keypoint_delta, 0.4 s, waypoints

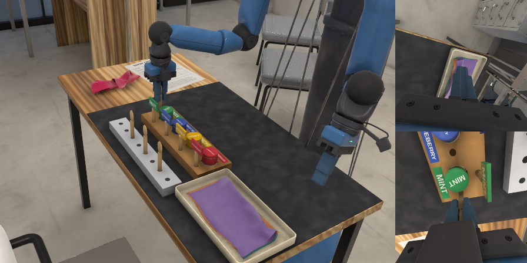R -89 695 1244, 0 100 0, -85 0 -53, 11. L 314 602 731, -30 91 -28, -68 -41 -61, 0. Base. Camera 790, 3 56 83, 100 -6 0

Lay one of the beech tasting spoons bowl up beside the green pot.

R500508500497500498504500503 B500500500
